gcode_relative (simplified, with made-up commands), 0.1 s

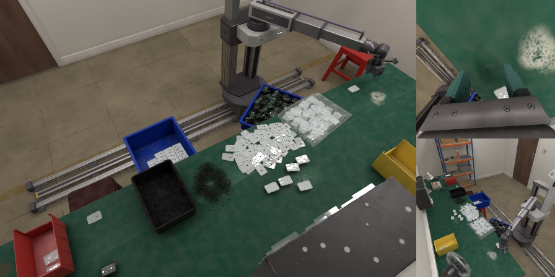R 782 337 816, 8 19 -98, 92 -38 0, 64. Base. Camera 1360 -1136 1917, -51 27 -82, 50 87 -3

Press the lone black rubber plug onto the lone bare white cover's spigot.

G91 G1 X0.3 Y-0.3 Z-0.2 A0.0 B0.0 C0.0 S23.6
